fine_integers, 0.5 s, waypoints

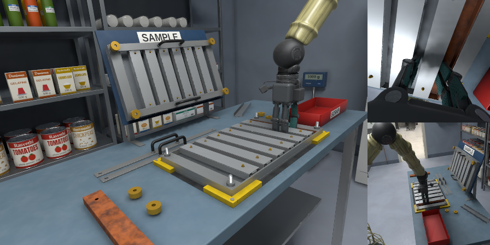R 649 -279 37, 1 0 -100, -36 -93 -1, 48. Base. Camera 577 499 295, 48 -83 -29, -87 -48 -8
64850,-27854,3724,-30859,5663,-89,4752,0,0,0

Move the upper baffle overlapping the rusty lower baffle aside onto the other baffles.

64826,-27899,3677,-30861,5665,-88,3349,4,0,5
